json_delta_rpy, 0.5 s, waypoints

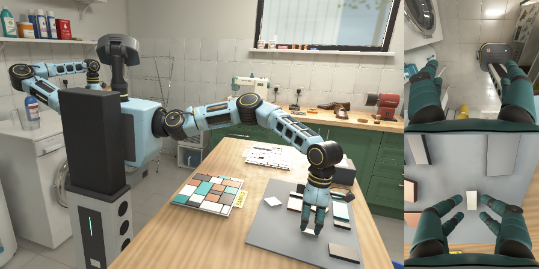R -50 -736 43, 0 0 -100, -100 5 0, 30, tips 19 -23 131, 19 23 131, -19 23 131, -19 -23 131. L 300 349 200, -1 1 -100, 0 -100 -1, 112, tips 19 66 131, 19 -66 131, -19 -66 131, -19 66 131. Base. Camera -748 -644 522, 89 32 -32, 35 -94 3

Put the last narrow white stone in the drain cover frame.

{"right": {"position": {"x": -0.2, "y": -3.3, "z": -15.6}, "rotation": {"roll": 0.0, "pitch": 0.0, "yaw": 1.0}, "thumb": {"thumb_x": 0.0, "thumb_y": 0.1, "thumb_z": 0.0}, "index": {"index_x": 0.0, "index_y": 0.5, "index_z": 0.1}, "middle": {"middle_x": 0.0, "middle_y": -0.1, "middle_z": 0.1}}, "left": {"position": {"x": 0.1, "y": 0.1, "z": 0.0}}, "base": {"forward": 0.1, "left": -0.2, "turn_left": 0.0}}
